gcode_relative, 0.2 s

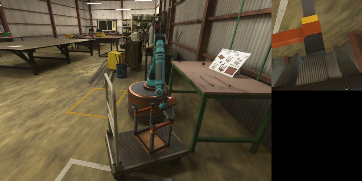R 131 -837 527, 37 -63 -68, 87 50 0, 60. Base. Camera -163 -1858 1214, -1 91 -40, 100 1 1

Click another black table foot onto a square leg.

G91 G1 X-1.2 Y19.9 Z34.0 A0.0 B0.0 C0.5 S60.4
